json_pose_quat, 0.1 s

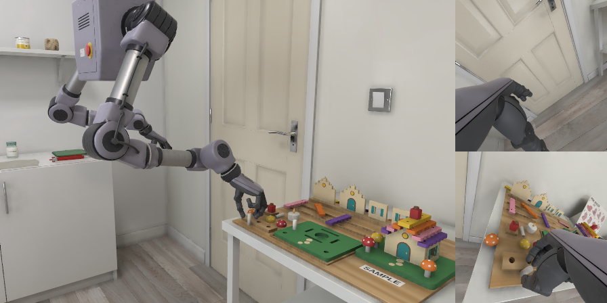R 282 -358 845, 1 0 -100, 86 -51 0, 24, tips 15 27 124, 22 67 125, 5 66 125, -11 40 66, -27 38 60. L 329 387 892, 0 1 -100, -100 0 0, 96, tips 15 12 123, 26 -105 124, 5 -106 125, -16 -106 122, -40 -102 103. Base. Camera -386 -1149 1237, 58 79 -18, 81 -59 1
{"right": {"position": [0.282, -0.358, 0.845], "rotation": [0.001, 0.869, 0.495, 0.003], "gripper": 0.024, "thumb": [0.015, 0.027, 0.124], "index": [0.022, 0.067, 0.125], "middle": [0.005, 0.066, 0.125], "ring": [-0.011, 0.040, 0.066], "little": [-0.027, 0.038, 0.060]}, "left": {"position": [0.329, 0.387, 0.892], "rotation": [0.002, -0.707, 0.707, 0.003], "gripper": 0.096, "thumb": [0.015, 0.012, 0.123], "index": [0.026, -0.105, 0.124], "middle": [0.005, -0.106, 0.125], "ring": [-0.016, -0.106, 0.122], "little": [-0.040, -0.102, 0.103]}, "base": [0.000, 0.000, 0.000]}

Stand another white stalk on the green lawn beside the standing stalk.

{"right": {"gripper": 0.016, "thumb": [0.015, 0.031, 0.124], "index": [0.022, 0.062, 0.125], "middle": [0.005, 0.061, 0.125], "ring": [-0.012, 0.040, 0.065], "little": [-0.027, 0.038, 0.059]}}
